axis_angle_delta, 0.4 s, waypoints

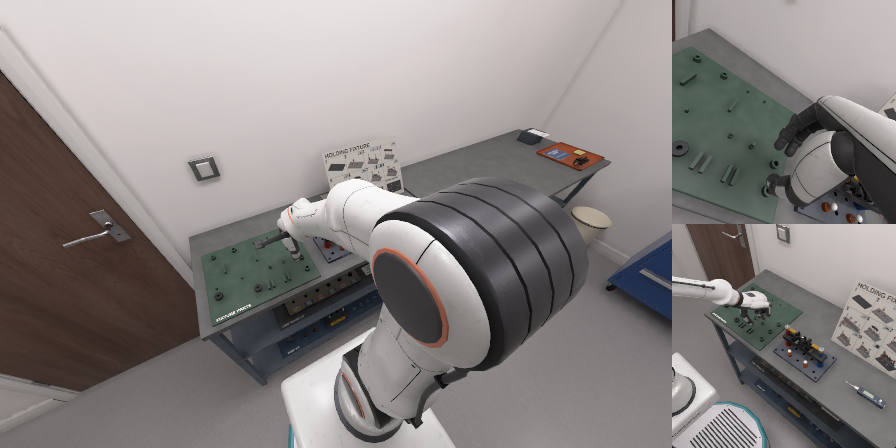R 522 14 122, -1 -1 -100, 100 -8 0, 40, tips 22 35 176, 33 97 178, 9 97 178, -14 57 94, -30 56 84. Base. Head -28 45. Camera 13 118 745, 63 -34 -70, -47 -88 0

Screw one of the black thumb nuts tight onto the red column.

position: -1.8 14.9 -3.4; rotation: 0.19 0.14 0.97 2.3; gripper: 3.7; thumb: 0.0 0.2 0.0; index: 0.0 0.0 0.0; middle: 0.0 -0.2 0.0; ring: 0.0 0.1 0.0; little: 0.0 0.0 0.0
base: 0.0 0.0 0.0
head: 0.1 0.0
